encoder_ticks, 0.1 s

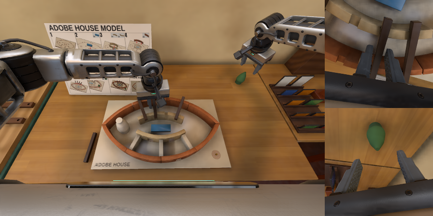R joints 86 40 -108 56 -102 67 -98, 596 -409 105, 18 -30 -94, 86 51 0, 62. L joints 74 20 -96 96 -106 81 -94, 403 34 70, 0 0 -100, -13 99 0, 22. Torso joints 458. Base. Head 0 58. Camera 109 0 517, 53 0 -85, 0 -100 0
3028,2505,819,2688,887,2810,934,62,2890,2276,958,3137,839,2968,973,22,458,0,0,2048,2048,2707

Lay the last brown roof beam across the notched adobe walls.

3028,2505,819,2688,887,2810,934,62,2917,2286,976,3163,864,2994,981,22,458,0,0,2048,2048,2707
